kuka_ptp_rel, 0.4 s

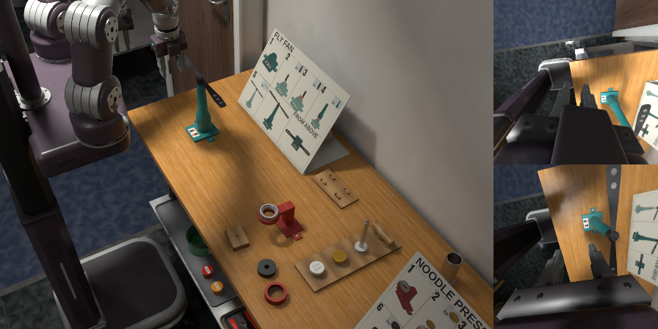R joints -43 19 38 86 0 37 132, 350 82 1094, 0 0 -100, 100 1 0, 48. L joints 32 35 -4 147 1 3 40, 273 320 1059, 0 0 -100, 95 -31 0, 24. Torso joints 881. Base. Camera -108 -1237 2121, 33 61 -72, 88 -48 0

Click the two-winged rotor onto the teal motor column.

END
